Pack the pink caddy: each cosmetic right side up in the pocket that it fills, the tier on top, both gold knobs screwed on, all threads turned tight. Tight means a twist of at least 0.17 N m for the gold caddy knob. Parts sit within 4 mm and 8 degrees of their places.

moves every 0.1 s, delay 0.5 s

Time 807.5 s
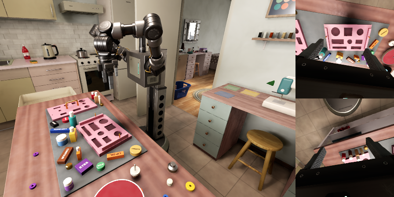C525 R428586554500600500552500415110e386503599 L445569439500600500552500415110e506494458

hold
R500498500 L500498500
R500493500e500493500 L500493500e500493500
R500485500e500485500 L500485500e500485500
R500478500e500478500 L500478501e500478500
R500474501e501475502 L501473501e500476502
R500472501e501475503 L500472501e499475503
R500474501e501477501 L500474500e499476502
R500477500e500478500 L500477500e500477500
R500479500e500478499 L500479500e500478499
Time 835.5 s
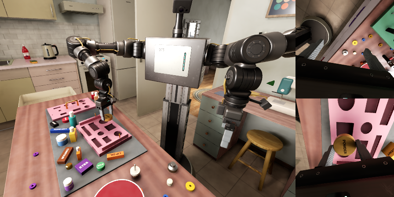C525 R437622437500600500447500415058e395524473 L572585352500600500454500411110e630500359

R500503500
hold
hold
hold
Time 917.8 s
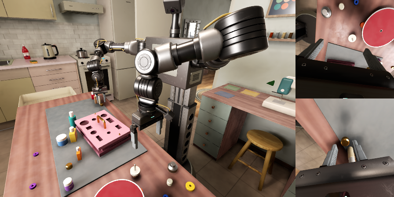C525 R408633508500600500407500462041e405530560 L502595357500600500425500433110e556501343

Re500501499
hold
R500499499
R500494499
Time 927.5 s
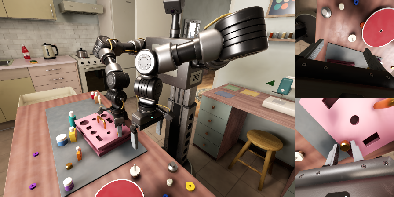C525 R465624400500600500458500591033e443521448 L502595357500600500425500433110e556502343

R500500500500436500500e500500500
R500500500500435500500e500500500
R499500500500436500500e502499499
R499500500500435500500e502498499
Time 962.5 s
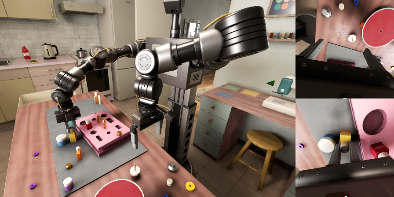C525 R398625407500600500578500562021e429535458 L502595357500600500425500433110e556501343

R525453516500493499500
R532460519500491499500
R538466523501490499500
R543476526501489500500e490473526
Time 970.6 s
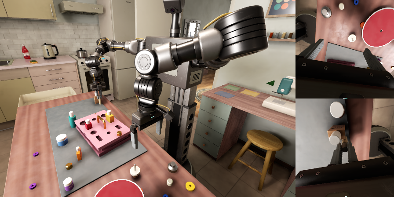C525 R402626515500600500576500565015e408527568 L502595357500600500425500433110e556501343

R517469459
R520471453e486480454
R522474450e487478450
R522475450e491479445
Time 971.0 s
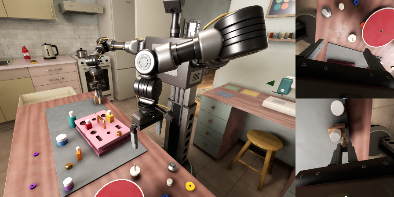C525 R402623514500600500576501565015e408527568 L502595357500600500425500433110e556501343

R523477449e494478443
R523478449e499473441
R523479449e503473442
R523481448e506478444
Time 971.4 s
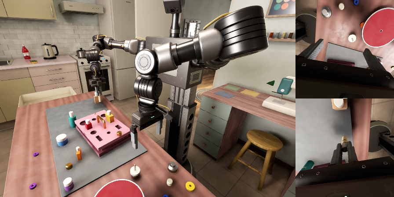C525 R410610495499600500576501565015e403518551 L502595357500600500425500433110e556501343

R523482446
R523484447
R523485447
R523487447
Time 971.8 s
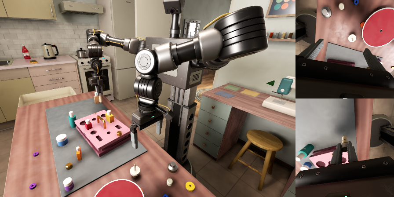C525 R419601475499600500576500565015e401508528 L502595357500600500425500433110e556501343

R524488447e521491448
R524490446e524492449
R524493445e526495450
R524497445e528500451
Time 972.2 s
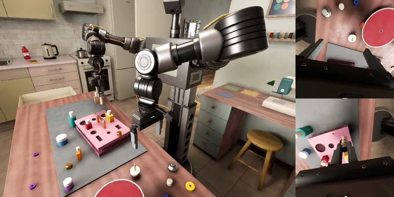C525 R427595456500600500576500565015e404504511 L502595357500600500425500433110e556502343

R524502446e531504451
R523508447
R520519453
R517530460
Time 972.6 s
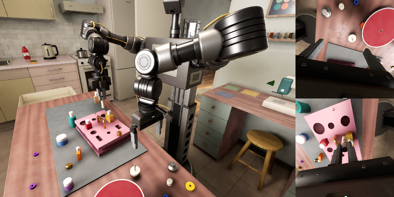C525 R436591435500600501576500565015e412500489 L502595357500600500425500433110e556502343

R511538475
R504538488
R499530498
R499519501
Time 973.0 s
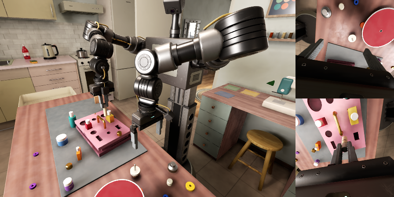C525 R445592413500600501576500565015e424502469 L502595357500600500425500433110e556502343

R500509501
hold
R500500500
hold
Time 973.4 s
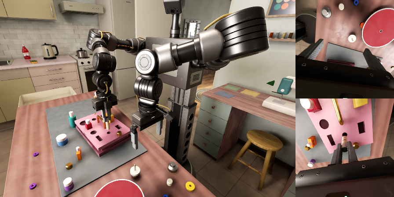C525 R449607404500600501576500565015e432512458 L502595357500600500425500433110e556502343

hold
hold
hold
R500500501
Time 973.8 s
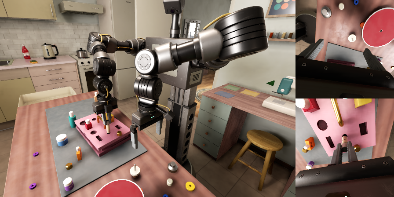C525 R449610404500600500576500565015e432516457 L502595357500600500425500433110e556502343

hold
hold
hold
R500501501
R500503502
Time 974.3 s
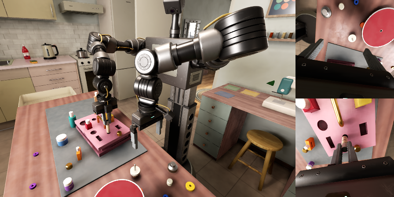C525 R449610404500600500576500565015e431516457 L502595357500600500425500433110e556502343

R500505502
R501507501
R501508500
R500508500
R500506500
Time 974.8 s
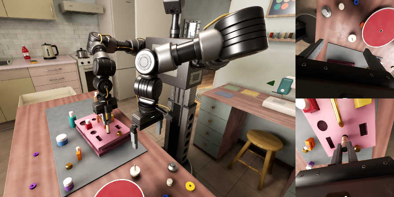C525 R449611404500600500576500565015e431516457 L502595357500600500425500433110e556502343

R500505500
R500503500
hold
hold
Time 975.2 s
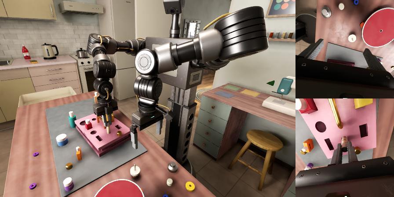C525 R449614405500600500576500565015e431519457 L502595357500600500425500433110e556502343

R500501500500500500510
hold
hold
hold
R500496500e501494500
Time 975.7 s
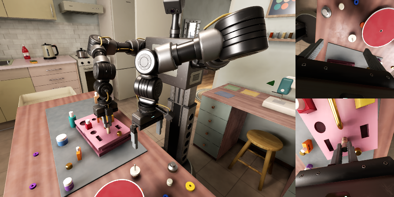C525 R449615405500600500576500565015e431520457 L502595357500600500425500433110e556502343

R500490501
R499482503500500500513
R497477507
R492477518
